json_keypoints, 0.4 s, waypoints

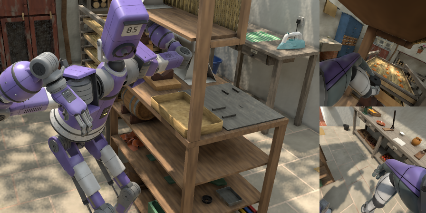R 239 -367 258, -18 18 -97, 98 5 -17, 80, tips 15 -1 124, 21 95 125, 4 94 125, -12 95 122. L -281 705 300, -30 84 -46, 95 22 -20, 15, tips 16 -26 124, 15 -69 125, 7 -43 70, -10 -40 62. Base. Camera 1037 -1126 864, -48 76 -44, 83 55 5
{"right": {"points": [261.0, -389.1, 374.3, 190.0, -369.7, 267.0, 288.7, -364.5, 249.6], "thumb": [15.1, -0.9, 124.5], "index": [20.8, 94.5, 125.4], "middle": [4.0, 94.2, 125.4], "ring": [-12.4, 95.4, 121.7]}, "left": {"points": [-245.4, 605.2, 355.7, -264.2, 709.3, 296.5, -297.4, 701.5, 303.5], "thumb": [15.6, -26.1, 123.7], "index": [14.9, -68.7, 124.8], "middle": [6.6, -43.1, 70.3], "ring": [-9.7, -40.2, 62.4]}, "base": [0.0, 0.0, 0.000]}

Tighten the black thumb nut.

{"right": {"points": [260.8, -388.8, 374.4, 189.7, -369.5, 267.2, 288.3, -364.3, 249.6], "thumb": [15.3, -0.9, 124.7], "index": [21.1, 94.7, 125.6], "middle": [4.0, 94.1, 125.4], "ring": [-12.5, 95.2, 121.7]}, "left": {"points": [-310.1, 602.1, 354.4, -274.8, 702.3, 297.5, -293.7, 709.2, 301.7], "thumb": [16.7, -48.1, 116.8], "index": [18.2, -45.7, 117.8], "middle": [6.6, -43.2, 66.1], "ring": [-9.7, -40.5, 58.2]}}
